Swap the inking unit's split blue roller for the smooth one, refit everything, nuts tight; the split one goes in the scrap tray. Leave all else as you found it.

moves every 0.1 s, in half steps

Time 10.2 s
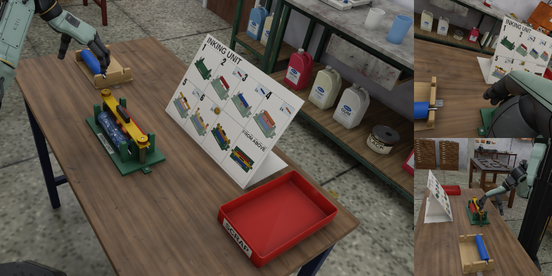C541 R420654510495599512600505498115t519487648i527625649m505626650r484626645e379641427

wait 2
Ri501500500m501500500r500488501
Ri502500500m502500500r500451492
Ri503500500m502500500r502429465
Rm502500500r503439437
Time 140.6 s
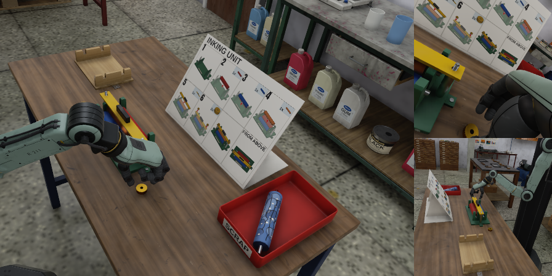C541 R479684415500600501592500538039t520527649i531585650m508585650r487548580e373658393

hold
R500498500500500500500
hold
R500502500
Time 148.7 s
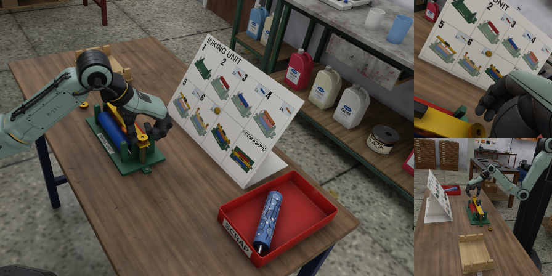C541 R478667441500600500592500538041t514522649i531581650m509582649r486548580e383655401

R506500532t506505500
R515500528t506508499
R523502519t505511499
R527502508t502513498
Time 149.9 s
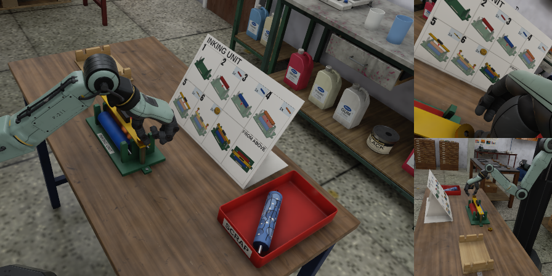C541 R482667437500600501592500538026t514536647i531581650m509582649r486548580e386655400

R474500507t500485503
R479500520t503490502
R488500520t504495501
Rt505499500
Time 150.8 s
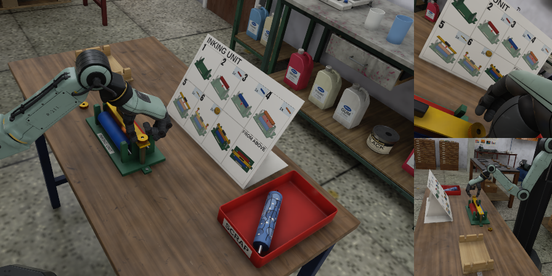C541 R478667440500600501592500538038t519524650i531581650m509582649r486548580e383655401

R503500513t502509499
R506500528t502510498
R514502532t502511498
R523502527t502513498
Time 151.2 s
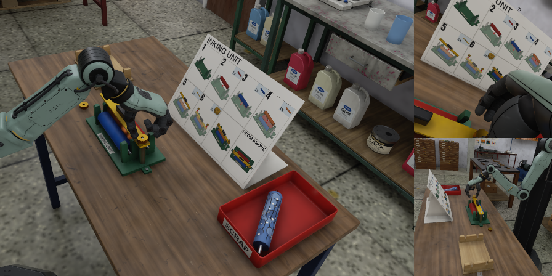C541 R479667444500600501592500538038t522525649i531581650m509582649r486548580e385655402

R528502514t499513498
R527504499t497510498
R522502484t496505499
R513502476t496501500
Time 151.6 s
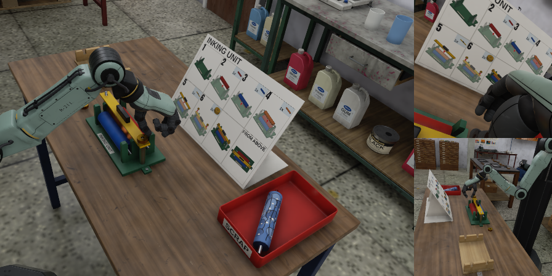C541 R484668446499600500592500538025t522538647i531581650m509582649r486548580e388654403

R504500470t496497501
R497502467t495493501
R489502467t495489502
R479502473t495486502
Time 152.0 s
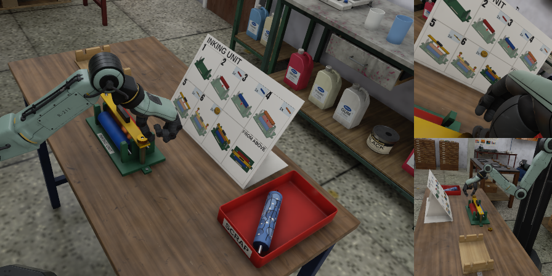C541 R485668439500600501592500538019t519543646i531581650m509582649r486548580e388654401

R472500486t497483503
R471498500t500483503
R474500515t503488502
R483500525t504494501
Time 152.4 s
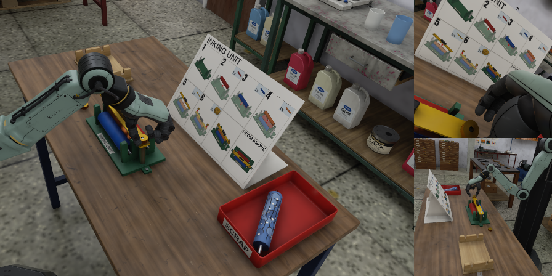C541 R479667438500600501592500538038t516525649i531581650m509582649r486548580e384655400

R494500529t504498501
R504500531t503502500
R510502529t503505500
R518502522t502509499
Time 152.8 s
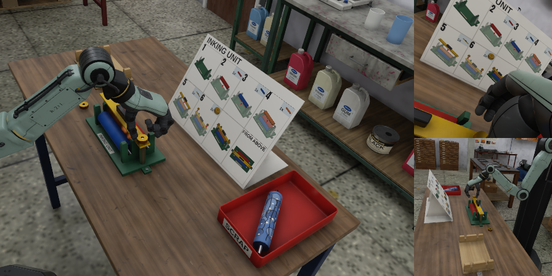C541 R479668445500600500592500538043t520519650i531581650m509582649r486548580e385655402

R524502511t501511499
R527504499t500513498
R523502486t497512498
R517502475t495510498
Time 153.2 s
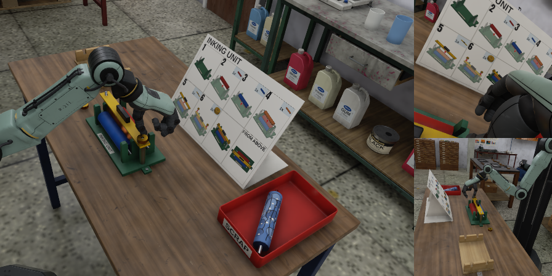C541 R484668446499600501592500538032t527531649i531581650m509582649r486548580e388654403

R509500465t492506499
R500500459t490500500
R487502463t490494501
R479502471t492489502
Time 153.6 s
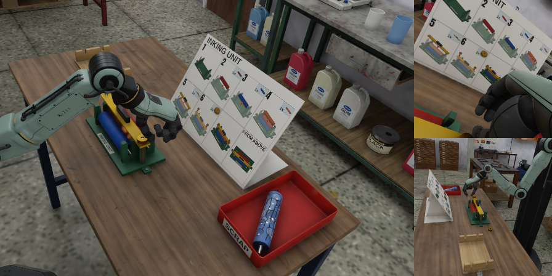C541 R485668439500600501593500538019t518544646i531581650m509582649r486548580e387654401

R474500486t496486503
R471498500t499486503
R477500514t502490502
R485500523t505493501
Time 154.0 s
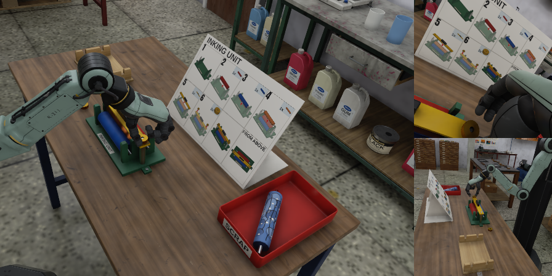C541 R479667438500600501592500538035t512528649i531581650m509582649r486548580e384655400

R494500529t506497501
R502500531t507502500
R512502529t506506500
R519502524t505510499
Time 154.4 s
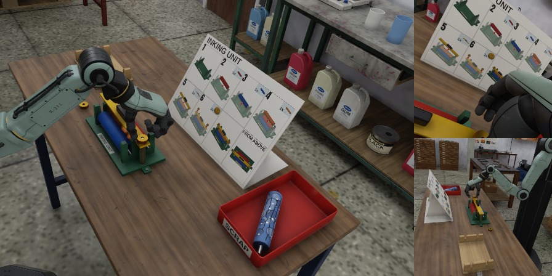C541 R479668444500600500592500538043t519520650i531581650m509582649r486548580e385655402

R524502513t503512499
R527502499t500513498
R524502485t498510498
R517502475t496506499
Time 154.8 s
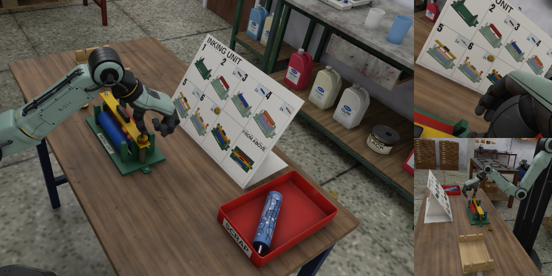C541 R484668446499600501592500538030t526533648i531581650m509582649r486548580e388654403

R509500467t493503499
R500500461t491498500
R489502463t490493501
R479502471t491488503
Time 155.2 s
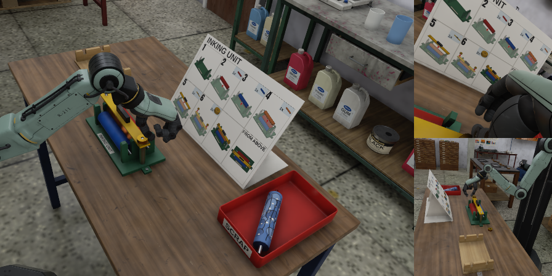C541 R485668439500600501593500538017t521545645i531581650m509582649r486548580e387654401

R473500484t494483504
R472498498t498482504
R475500513t502486502
R483500521t504492501
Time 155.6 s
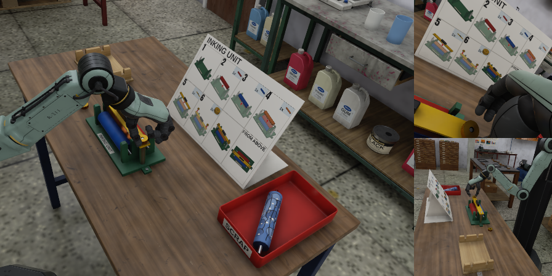C541 R479667438500600501592500538036t514526649i531581650m509582649r486548580e383655400

R490500516t505497500
Rt505501500
Rt504503500
Rt503505500
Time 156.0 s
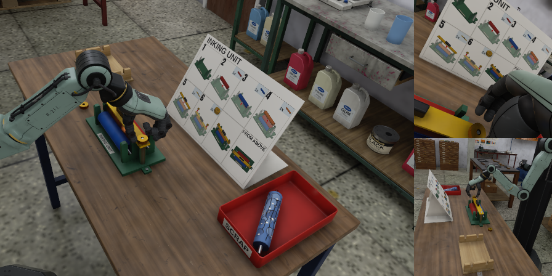C541 R478668440500600501592500538040t519523649i531581650m509582649r486548580e383655401

Rt502506500
R502500498t502507500
R505500505t502508499
R506500520t501509499
R510502531t501510498
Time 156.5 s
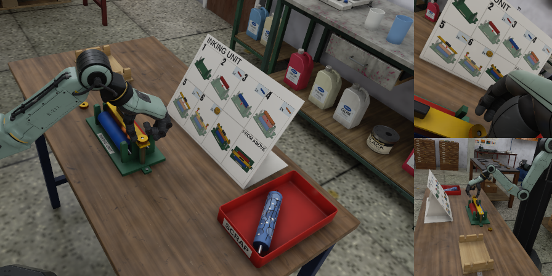C541 R478668442499600500592500538039t520523650i531581650m509582649r486548580e384655401

R518502530t501512498
R526502522t500514498
R529504508t498513498
R528502494t496509498
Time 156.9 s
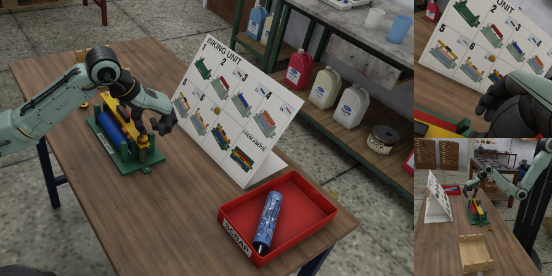C541 R482668447499600500592500538027t523535648i531581650m509582649r486548580e387654403

R520502482t496503499
R512500472t498496501
R503500466t498492502
R494500462t498490502
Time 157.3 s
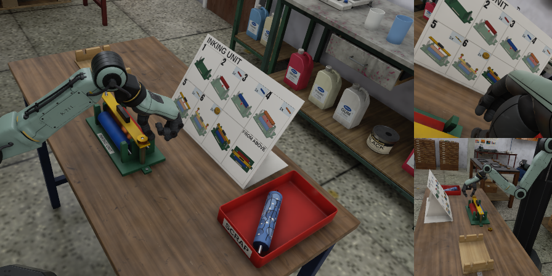C541 R486668441500600501592500538022t521540647i531581650m509582649r486548580e389654402

R479500465t498487502
R468500475t499486502
R465498493t501487502
R469498510t501493501
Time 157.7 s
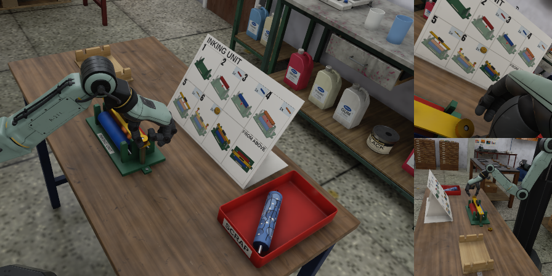C541 R481668436500600501592500538035t518527649i531581650m509582649r486548580e384655399

R479500524t501501500
R487500532t501505500
R498500538t501505499
R509500537t501505499
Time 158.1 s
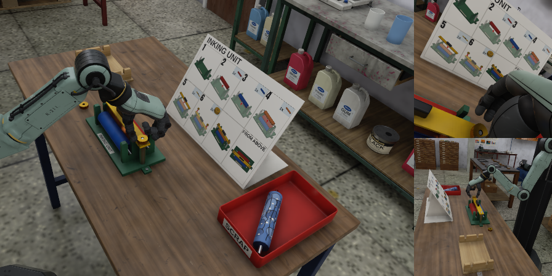C541 R477668442500600500592500538038t518525650i531581650m509582649r486548580e383655401

R519502535t501507499
R530502525t500508499
R533502509t499507499
R530502492
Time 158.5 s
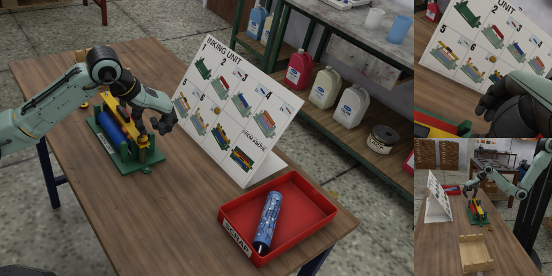C541 R483668447499600500592500538031t520532648i531581650m509582649r486548580e388654404

R521502476t499500500
R511500466t499498500
R502500460t498496501
R491500457t496493501
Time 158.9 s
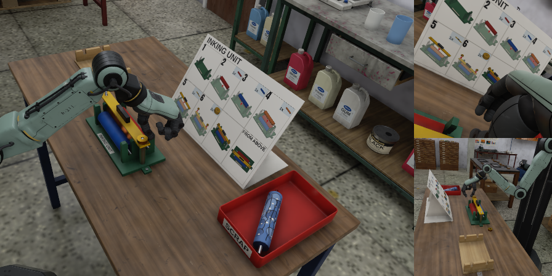C541 R486668442500600501592500538024t522539647i531581650m509582649r486548580e389653402

R478500461t496489502
R466500475t497487502
R465498491t499489502
R469498510t501496501
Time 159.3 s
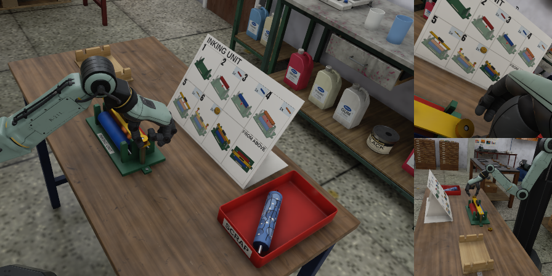C541 R481668436500600501592500538035t518528649i531581650m509582649r486548580e384655399

R477500524t501502500
R481502523
R484502509t501504499
R488502500500484500500
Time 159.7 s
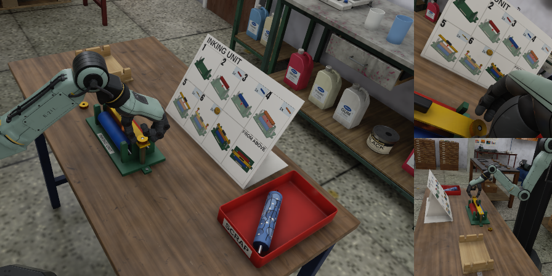C541 R476668439500600500592500538034t518529649i531581650m509582649r486548580e381656400

R495502497500454500500
R501502496500432500500
R505500497500424500500
R502500498500420502500
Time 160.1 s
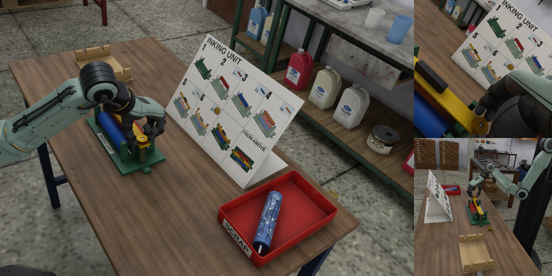C541 R476668439500600500567500574032t519531648i531581650m509582649r486548580e386655398

R500498500500416502500t500502500i500497500m500498500
R502498500502410500500t500504500i500494500m500496500
R502498498502414500500
R502498498502446502500t500504500i500494500m500496500
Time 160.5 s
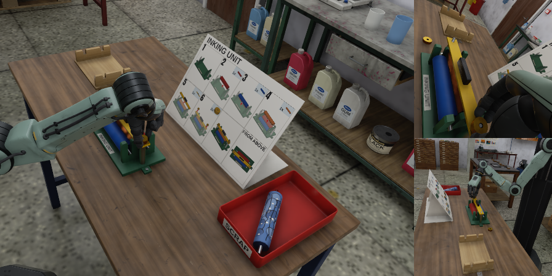C541 R476668439501600500508500600026t519533649i531577650m509579649r486548580e402649398

Rt500499500i500499499m500496500
R500500500500498500500i500499499m500496500
R498500500t500501500i499497499m499500500
Rt501513497i499491498m499496498r500500498
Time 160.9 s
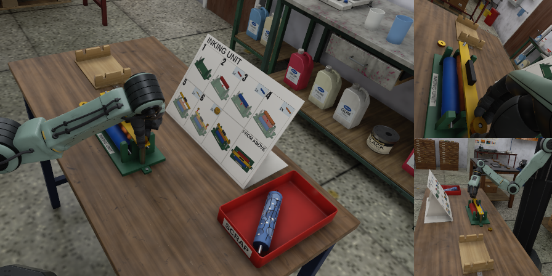C541 R476668439500600500500500600025t519532649i531577650m509577650r486548580e404648398

Rt502524494i498486497m499491496r500500496
R500500500500506500500t502522494
R500500500500540500500i498487496m500490496r500500496
R500500500500576500500r500500497
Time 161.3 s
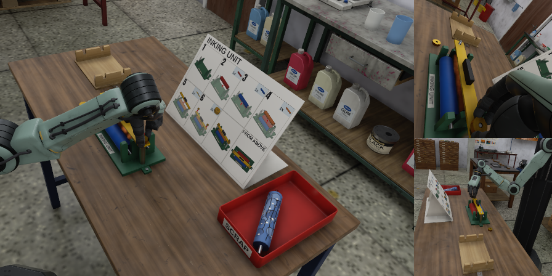C541 R476668439500600500513500599021t519536648i531575650m508576649r487548575e401649398

R498500500500588500500t503523492i497486495m500490496r500500497
R498500500500588500500t504527491i497485495m499488495r500501497
R500500500500578498500t506529489i497484494m499486494r500501497
R500498500500546498500t507529490r500501497
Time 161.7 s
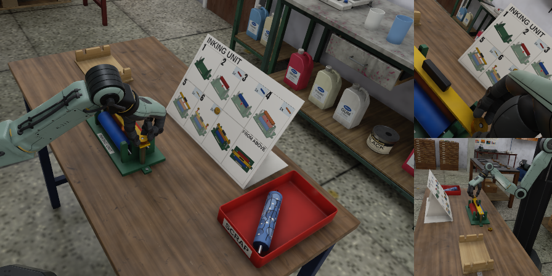C541 R476668439499600501569500572020t516536648i532574650m508576649r486549571e386655398

Rr500501497
Rt508525491i496486495m500488495r500501497
Rt509529490i496485495m500487495r500501498
R500498500498508500500r500502499
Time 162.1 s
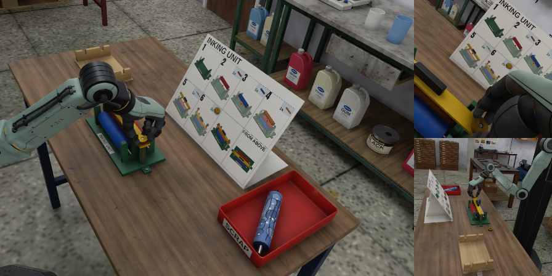C541 R476668439500600501574500568020t516536648i532574650m508576649r486551568e385655398

R500500500498536500500
R500500500500560500500i496484494m499486494
R500498498500546500500
hold
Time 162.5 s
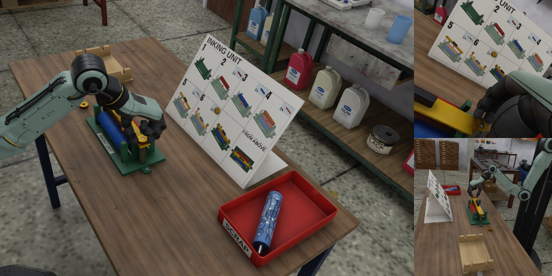C541 R475668439500600501591500542019t517536648i531573650m508576650r486552568e381656399

hold
R501500496498532500500
R500500498498564500500t509529489
R500500500500568500500
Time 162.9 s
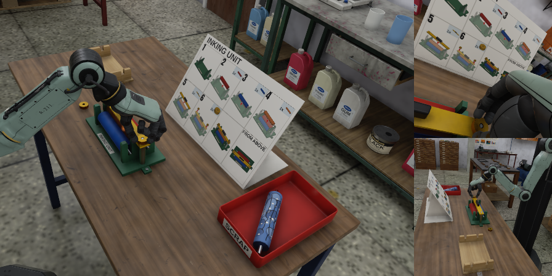C541 R476668439500600500598500519019t516536648i531573650m508576649r486552568e379656401

R500500498500542500500
Rt513529490
hold
hold
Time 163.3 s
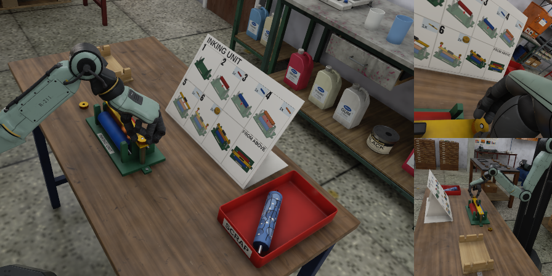C541 R476668440500600501600500501019t515536648i531572650m508577650r486552568e379656402

R499500496500536502500
R498500498500566502500
R498500498498550500500t515529490
R498498498498520500500
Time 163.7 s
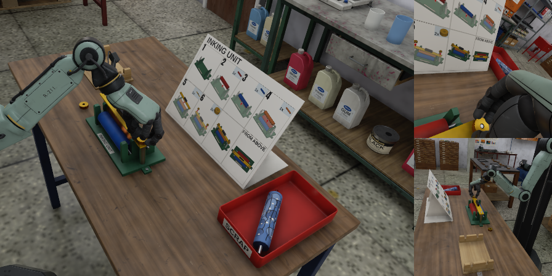C541 R476668440501600501596500471019t520537648i531572649m508577650r486552568e381655406

hold
Rt506528490
Rt497518493i498489496m500487494
Rt498507498i499496499m500495498
R497500493t499499500i500501500m500501500
